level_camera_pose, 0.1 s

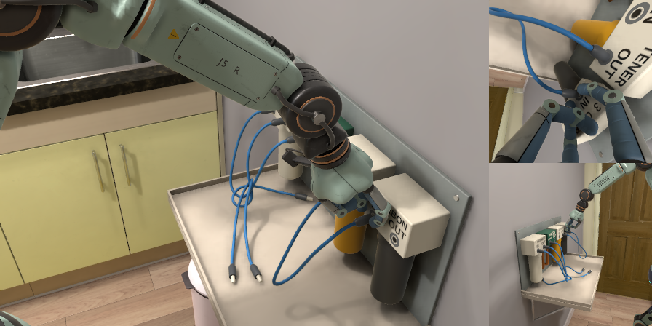R 175 509 572, 42 90 14, 85 -44 30, 31, tips 0 28 101, 18 10 147, -18 10 147. Camera 1564, -1 58 82, 100 2 0
R544627393542590514585456530031t500500500i500500500m500500500

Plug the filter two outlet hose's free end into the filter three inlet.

R543628393543589515584454530030t500500501
